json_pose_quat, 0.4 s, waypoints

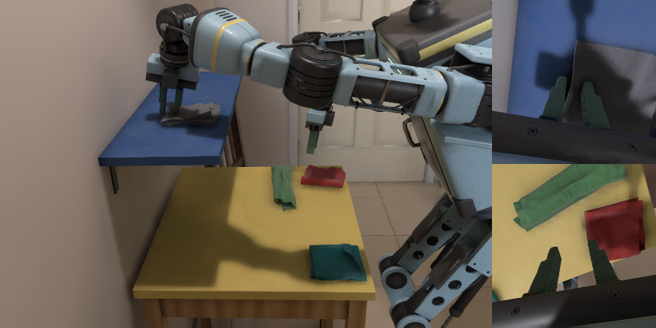R 352 -98 142, 15 1 -99, -23 -97 -4, 37. L 698 142 351, 24 -17 -96, -97 -3 -24, 21. Base. Camera 435 1187 715, 8 -90 -44, -100 -6 -5
{"right": {"position": [0.352, -0.098, 0.142], "rotation": [0.012, -0.990, 0.116, -0.076], "gripper": 0.037}, "left": {"position": [0.698, 0.142, 0.351], "rotation": [0.025, -0.703, 0.696, -0.145], "gripper": 0.021}, "base": [0.000, 0.000, 0.000]}

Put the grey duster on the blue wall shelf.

{"right": {"position": [0.353, -0.098, 0.142]}, "left": {"position": [0.711, 0.142, 0.355], "rotation": [0.025, -0.709, 0.690, -0.143], "gripper": 0.025}}
